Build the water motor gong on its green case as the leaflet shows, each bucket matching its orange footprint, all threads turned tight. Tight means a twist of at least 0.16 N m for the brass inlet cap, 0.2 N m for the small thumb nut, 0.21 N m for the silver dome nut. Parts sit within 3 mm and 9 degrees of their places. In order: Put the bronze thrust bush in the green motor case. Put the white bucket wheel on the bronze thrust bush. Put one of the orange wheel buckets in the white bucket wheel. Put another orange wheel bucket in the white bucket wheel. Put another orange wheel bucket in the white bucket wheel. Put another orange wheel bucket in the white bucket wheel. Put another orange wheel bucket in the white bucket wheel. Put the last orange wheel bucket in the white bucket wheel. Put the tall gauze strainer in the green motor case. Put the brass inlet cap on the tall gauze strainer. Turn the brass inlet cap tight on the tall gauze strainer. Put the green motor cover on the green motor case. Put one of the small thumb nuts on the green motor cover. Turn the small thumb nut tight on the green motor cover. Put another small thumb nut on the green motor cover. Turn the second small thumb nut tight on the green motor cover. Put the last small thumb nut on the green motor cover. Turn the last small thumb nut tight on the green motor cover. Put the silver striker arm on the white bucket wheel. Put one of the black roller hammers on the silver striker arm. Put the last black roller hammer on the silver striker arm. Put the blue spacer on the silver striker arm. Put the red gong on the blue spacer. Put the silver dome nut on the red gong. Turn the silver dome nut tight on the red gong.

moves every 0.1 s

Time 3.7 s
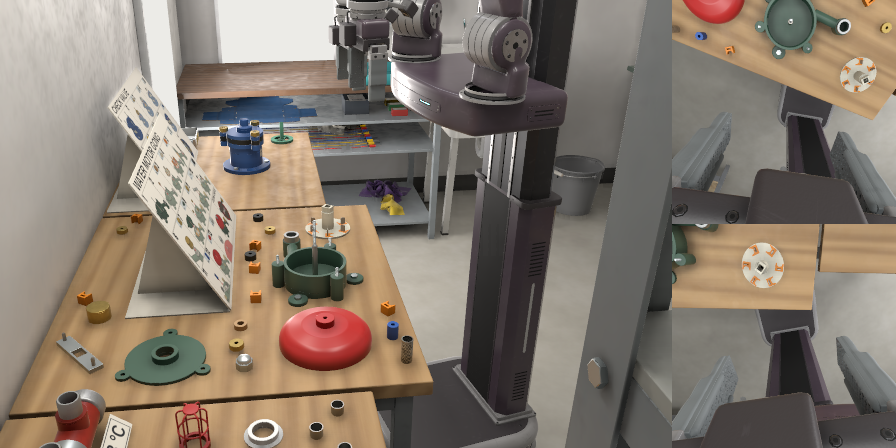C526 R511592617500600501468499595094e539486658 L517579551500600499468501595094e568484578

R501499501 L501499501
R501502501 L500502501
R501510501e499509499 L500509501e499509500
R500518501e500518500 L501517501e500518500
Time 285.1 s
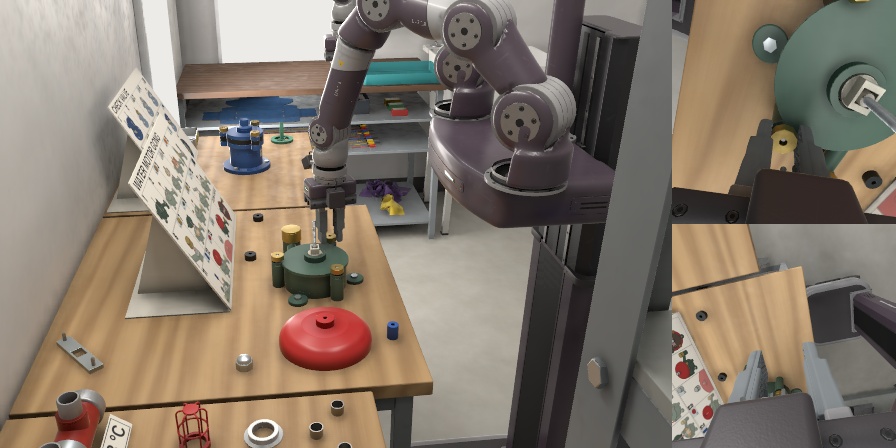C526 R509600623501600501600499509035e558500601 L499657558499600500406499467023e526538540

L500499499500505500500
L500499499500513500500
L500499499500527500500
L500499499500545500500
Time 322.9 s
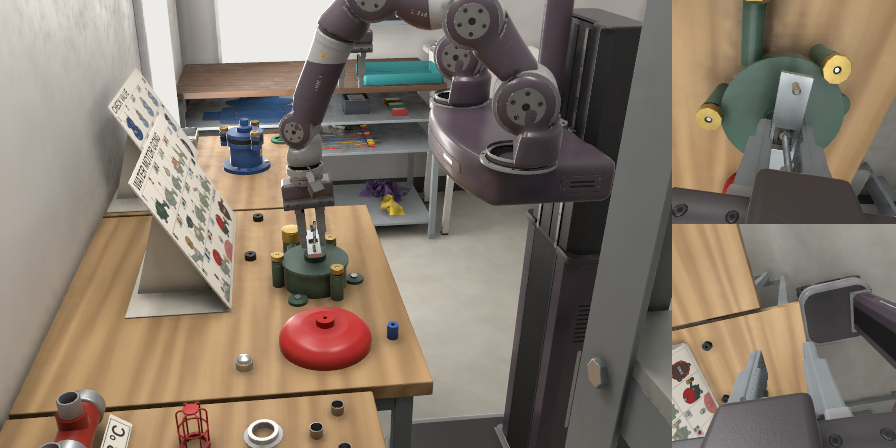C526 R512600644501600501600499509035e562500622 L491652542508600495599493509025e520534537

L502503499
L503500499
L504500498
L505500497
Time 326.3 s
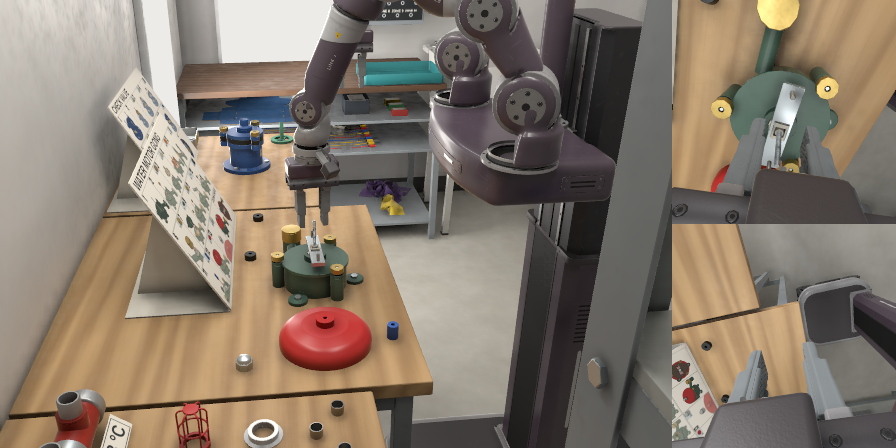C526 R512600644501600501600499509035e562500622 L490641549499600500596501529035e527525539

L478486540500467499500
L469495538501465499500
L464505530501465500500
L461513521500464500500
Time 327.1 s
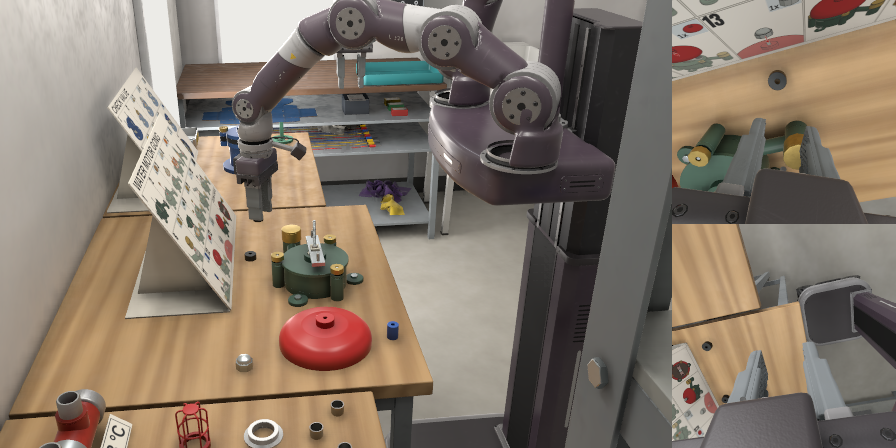C526 R512600644501600501600499509035e562500622 L461649567501600499527500596035e513549549

L484532496500486502500
L492526497500493502500
L497517498
hold
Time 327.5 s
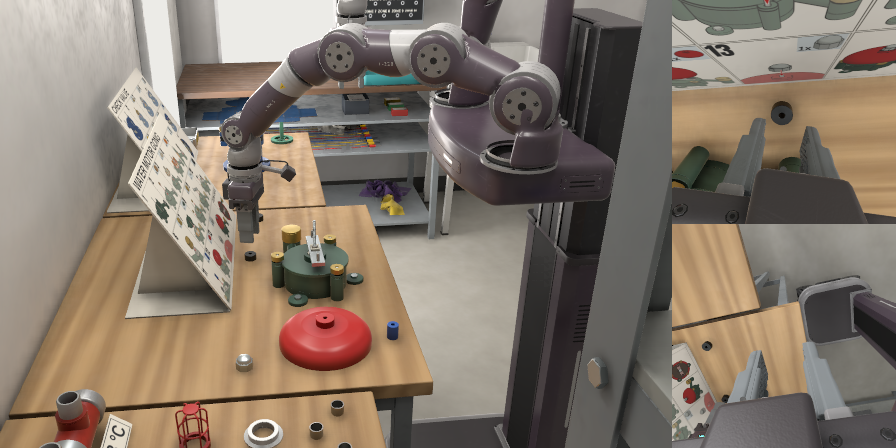C526 R512600644501600501600499509035e562500622 L456660567500600499514501599035e509561549

hold
hold
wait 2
L501499498
hold
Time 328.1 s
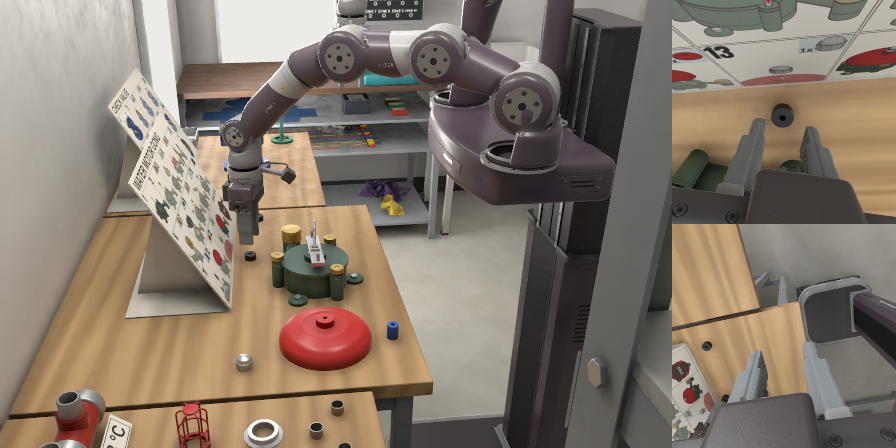C526 R512600644501600501600499509035e562500622 L456660566499600499514501599035e509561549

hold
hold
L501506499500499500505
L501513499
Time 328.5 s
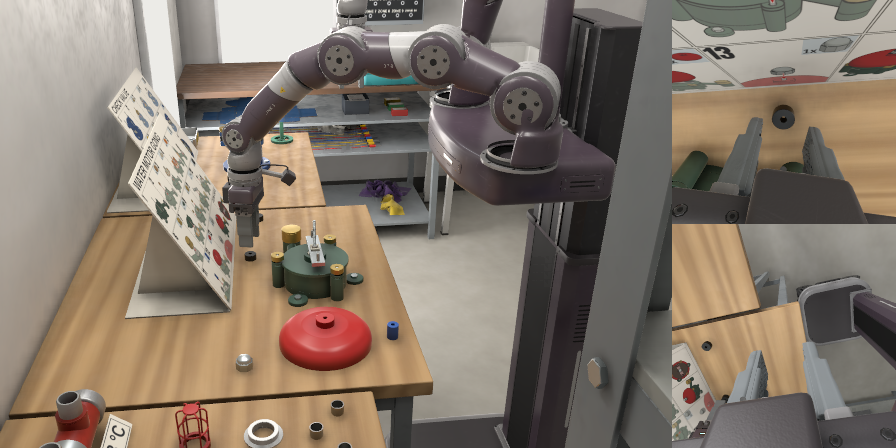C526 R512600644501600501600499509035e562500622 L456663566499600499513501599040e509562549

L501518498
L500519499
L501517499
L501512499
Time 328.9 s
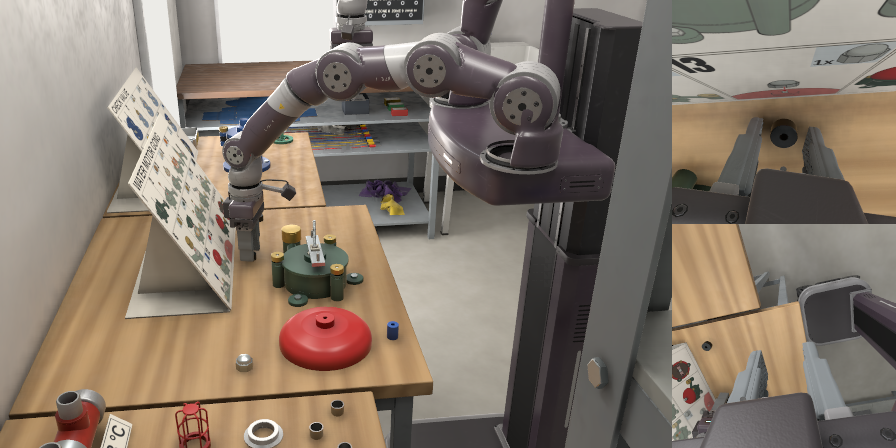C526 R512600644501600501600499509035e562500622 L456670566500600499513501599040e508569549

L501505499
hold
hold
L501500499501500500460
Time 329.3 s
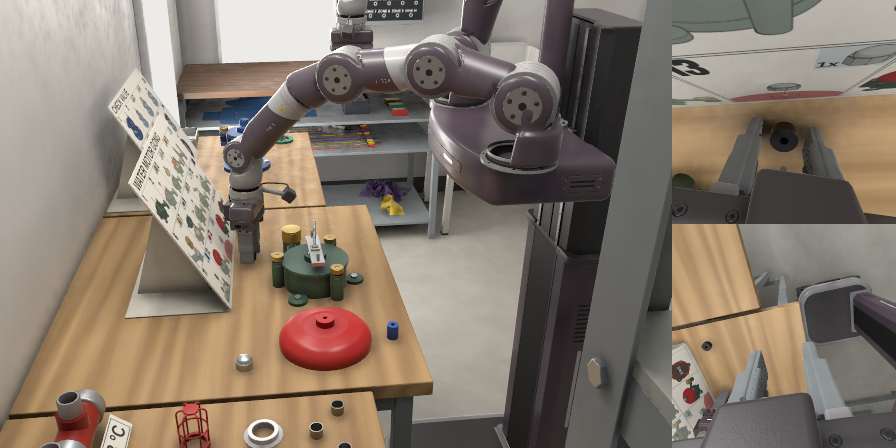C526 R512600644501600501600499509035e562500622 L456671566499600500513501599039e508570549

hold
L501499499500500500500
hold
L501497500
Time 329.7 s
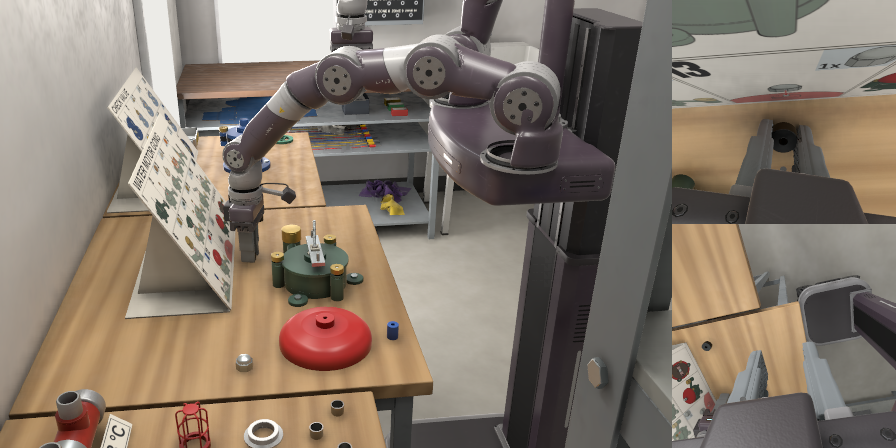C526 R512600644501600501600499509035e562500622 L456671566499600500513500599023e508570549

L502487500500502500500
L503475499500506500500
L506464497500516500500
L510459495500525500500
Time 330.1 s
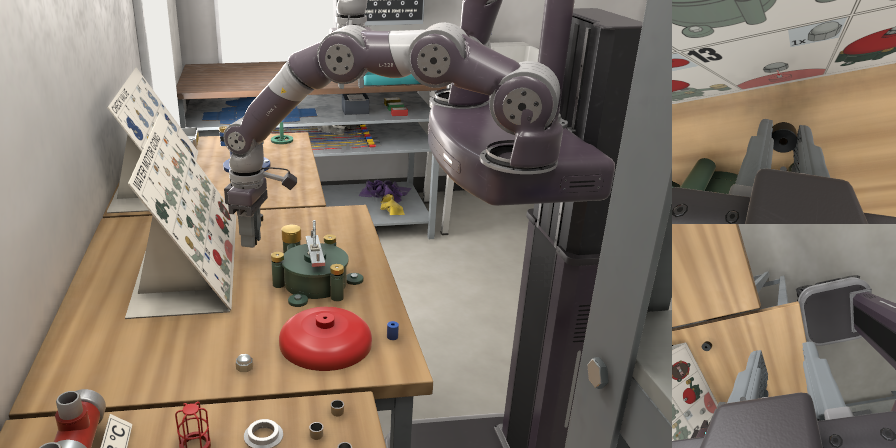C526 R512600644501600501600499509035e562500622 L458660565499600500530500595023e509561549

L516459493500533499500
L522461491500537499500
L529467489500539499500
L534473487499539500500
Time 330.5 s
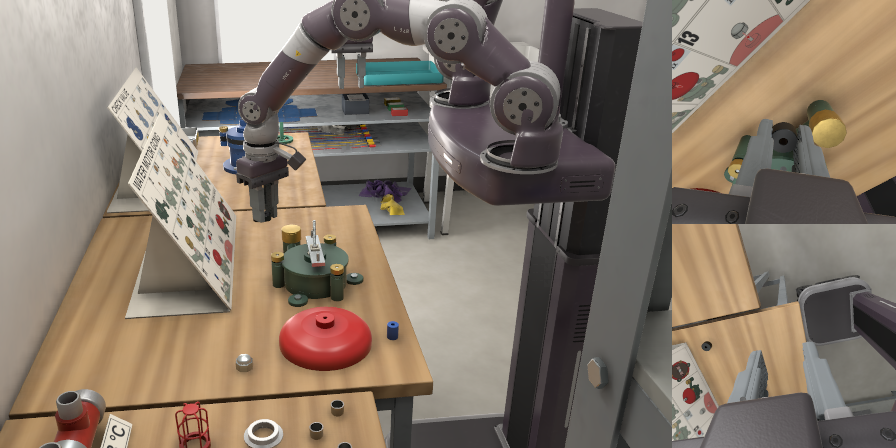C526 R512600644501600501600499509035e562500622 L467645562499600500575501566023e515542546

L538481485499539500500
L540488485499538499500
L540497485500532499500
L537504486500524499500
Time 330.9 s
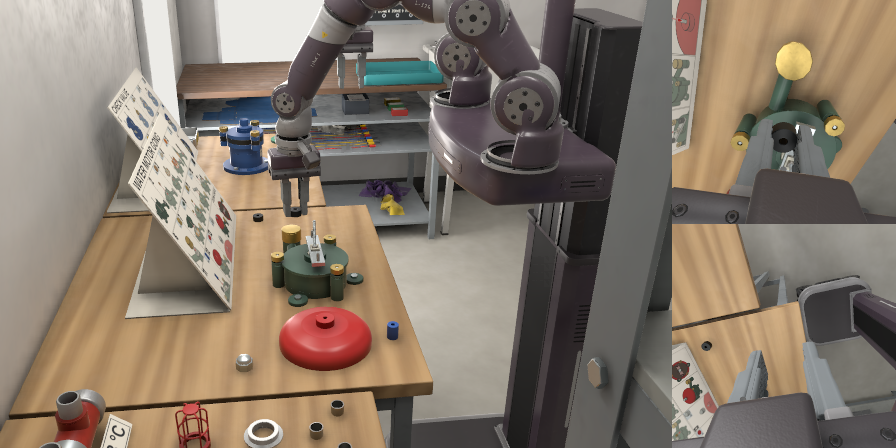C526 R512600644501600501600499509035e562500622 L484642556499600500598501522023e524530543

L528509489500514499500
L518510493499506500500
L510507496
L504502499500501500500
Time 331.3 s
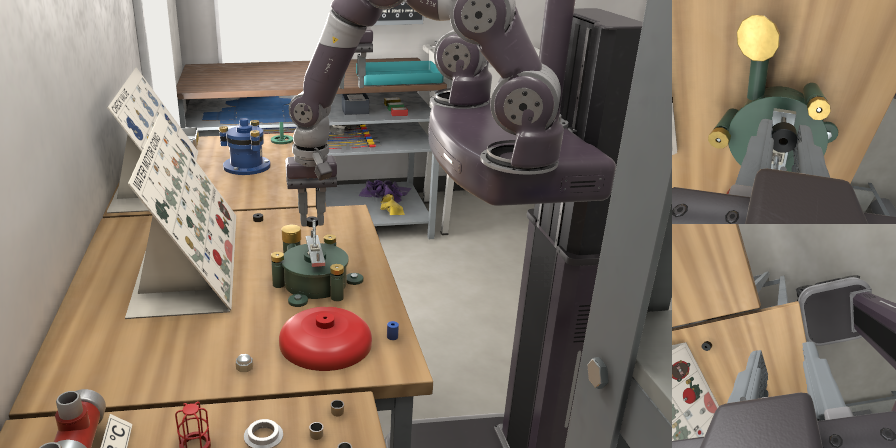C526 R512600644501600501600499509035e562500622 L490645554499600500599501513023e526529542

hold
hold
L501504499
L500508498
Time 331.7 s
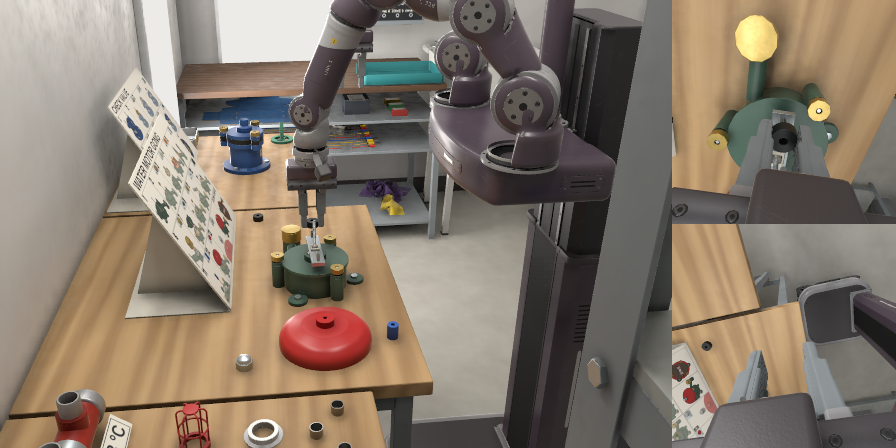C526 R512600644501600501600499509035e562500622 L490647553499600500599501512023e525530543

L500510499
L501509499
L501509499
L502509499
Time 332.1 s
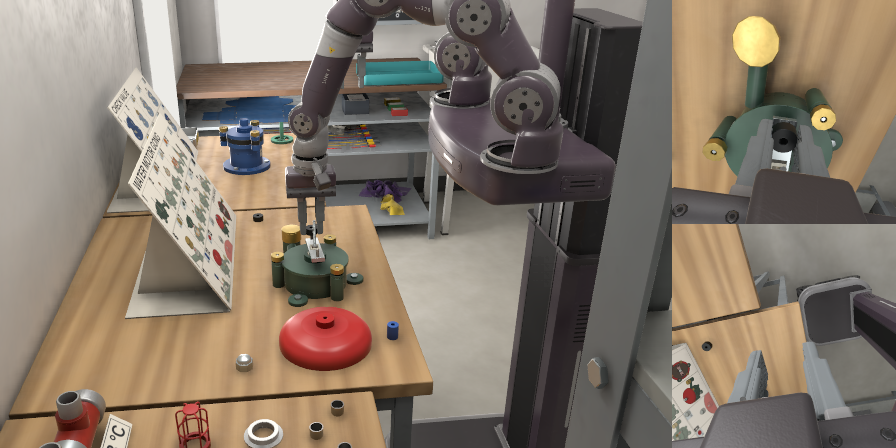C526 R512600644501600501600499509035e562500622 L490651554499600500599501512023e523533543

L503507497
hold
L501499499
hold
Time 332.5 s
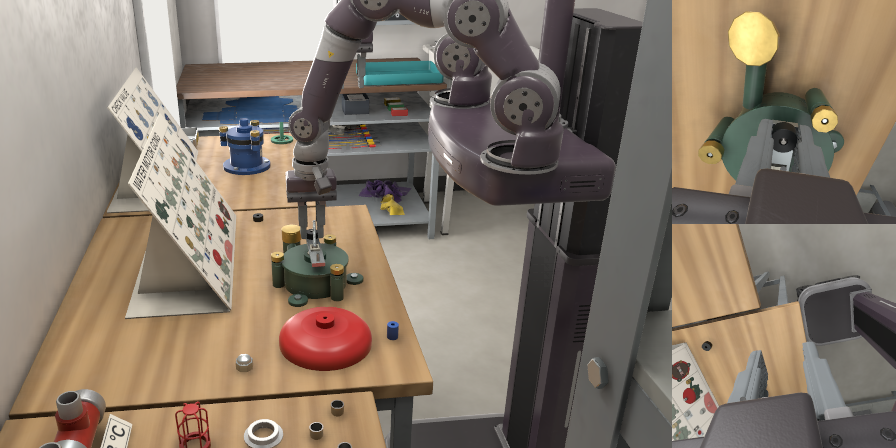C526 R512600644501600501600499509035e562500622 L490652553499600500599501512023e523534543

R502499499500500500505 L501499499500500500512
hold
hold
hold
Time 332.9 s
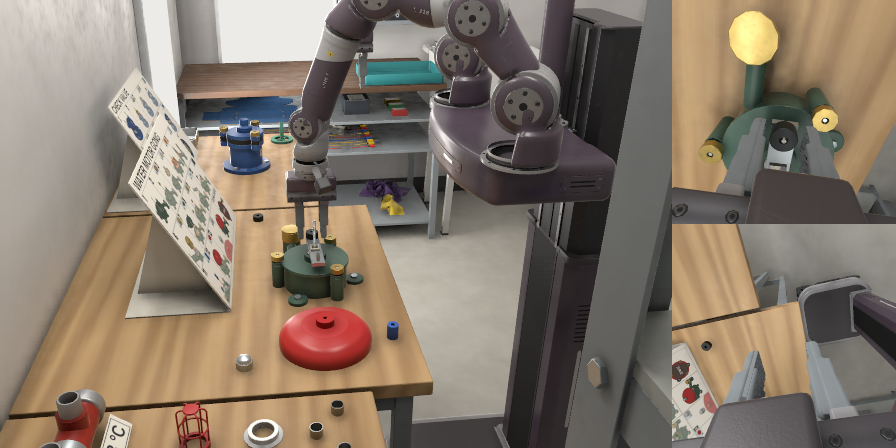C526 R512600644501600501600499509040e562500622 L490652553499600500599501512035e522534543

R500500499 L501497500
R492505495 L502487500
R483513490500501500500e477501506 L502474498500499500500e506492499
R473525485500504501500e483500503 L504461492500497500500e517470490
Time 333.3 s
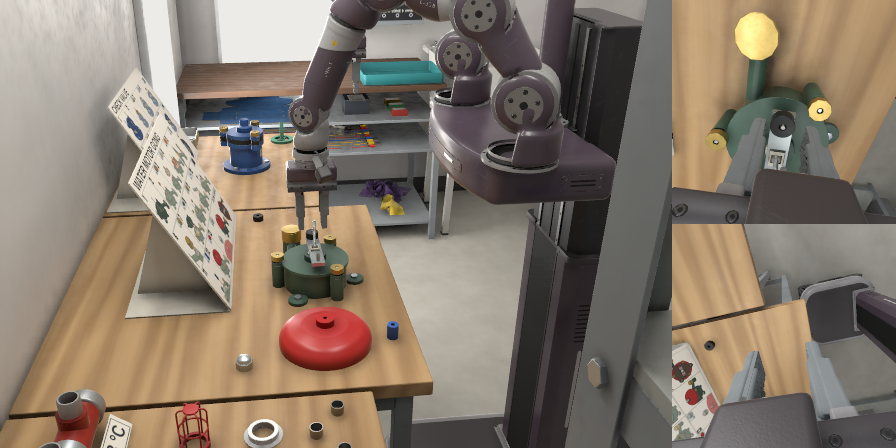C526 R506604641501600501600498508040e557501623 L490645553499600500599501513035e525530542

R466535481500507501500 L508452484500493500500
R462540479500510500500 L514452473500487500500
R461543479500512501500 L518454465500482499500
R461544478499513502500 L521461458500478499500
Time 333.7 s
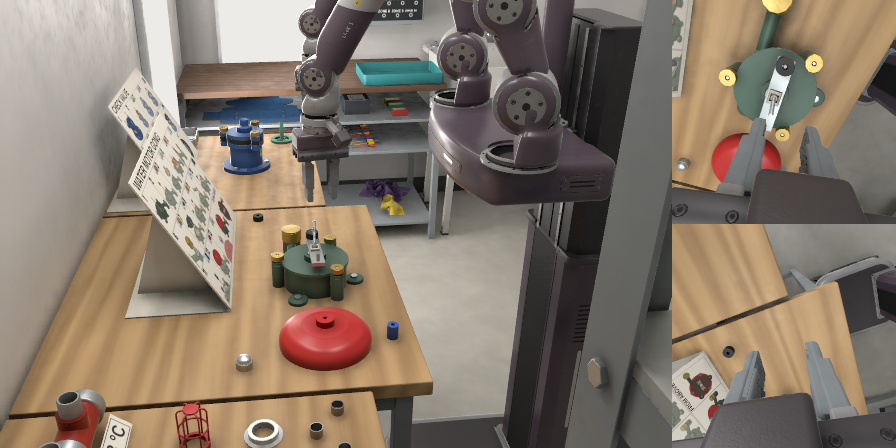C526 R490622633502600501600498492040e537510624 L496625541499600500594501534035e537515534

R461545478499514502500 L523465454500475499500
R462544479500513502500 L525470453500475499500
R462545479500513501500 L526473451500475499500
R462545479500513501500 L526477449499474499500
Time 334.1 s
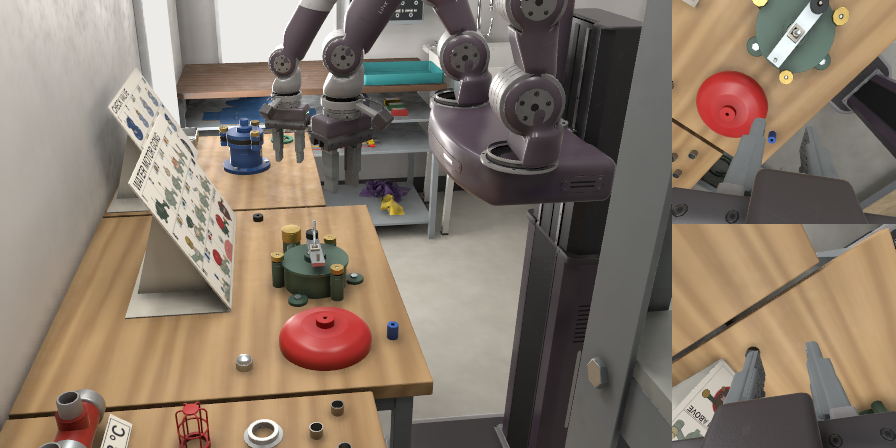C526 R474641624503600501596498473040e517526622 L507613521499600501576500565035e552505523

R462544480500513502500 L527479448499474499500
R465540482499510502500 L527481448499474499500
R470535484499506502500e470534491 L527483447499475499500e513497493
R477526488500503502500 L527485447499477499500e518496490
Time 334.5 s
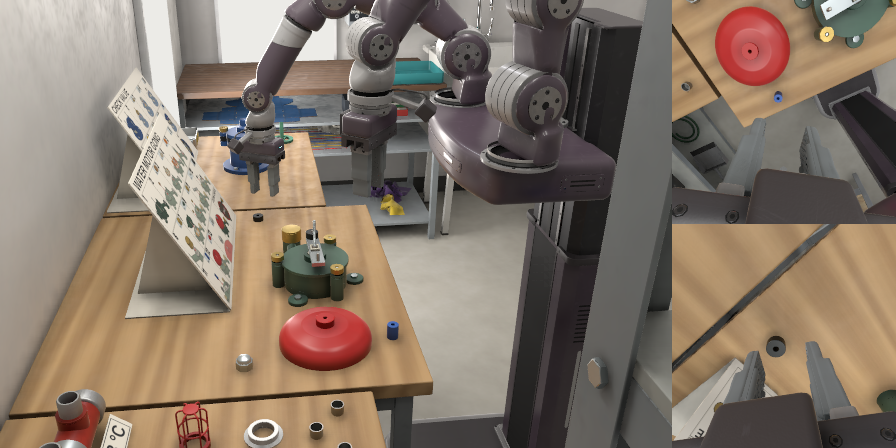C526 R460658617502600501592498461040e502544617 L518605499499600501546500589035e564500517

R485519492 L527486448499480499500e516497491
R493509495 L526488452499485499500e511499491
L523490457499490499500e506499490
R500499500 L518494468499495499500e502500491
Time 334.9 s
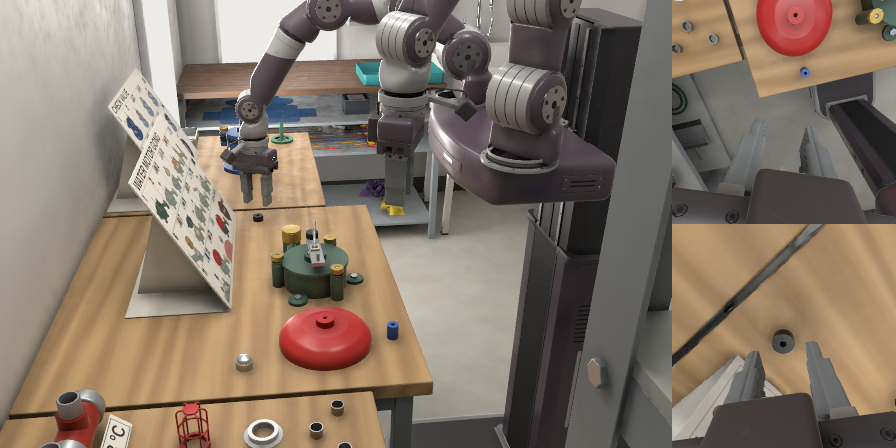C526 R457662615501600501592499461040e499550616 L528601479499600501528499596035e569499514

L512496477e501500493
L507498488e500500496
L503499496e500500498
Le500500500
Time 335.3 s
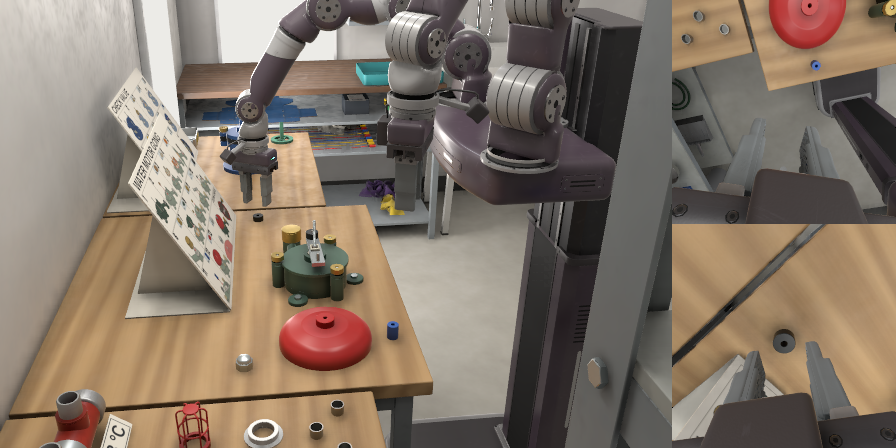C526 R456662615501600501592499461040e499550616 L530600475500600501528500596035e569499512

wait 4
L501499501
hold
hold
hold
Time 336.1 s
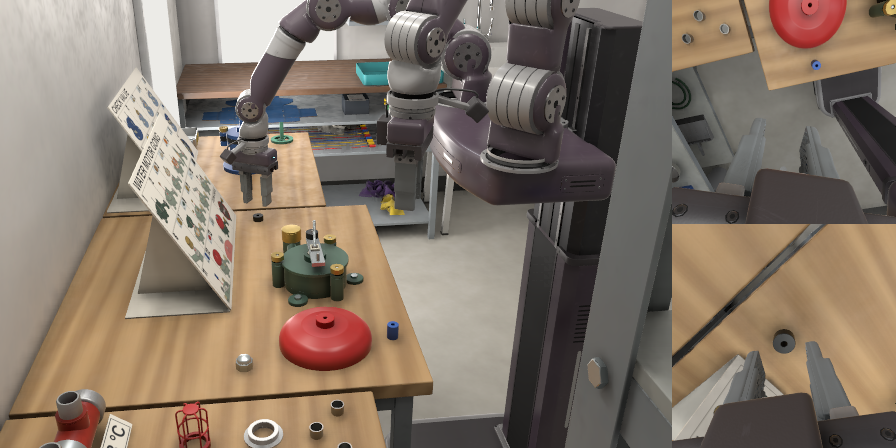C526 R457662615501600501592499461040e499550616 L530600475500600500528500596035e570500512

R501505500
R501512500
R500517500 L501500501
R501519500
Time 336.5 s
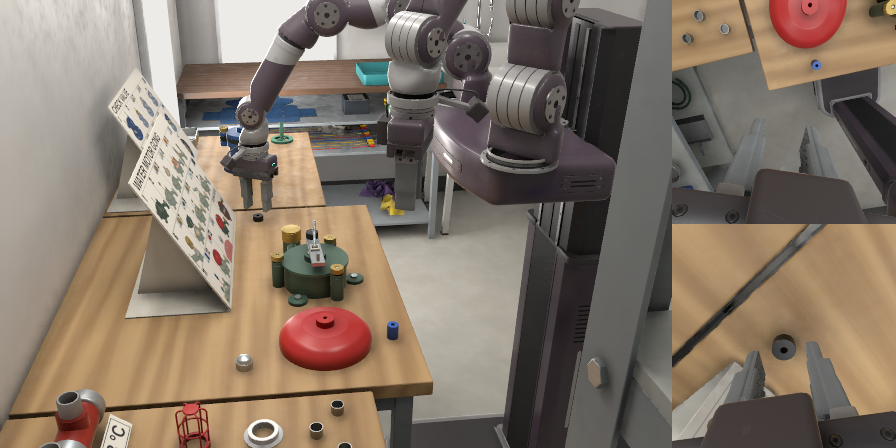C526 R457666615501600501592499461040e498554616 L530600475500600500528500596035e570500512

R501517500
R501512500
R501506501
hold
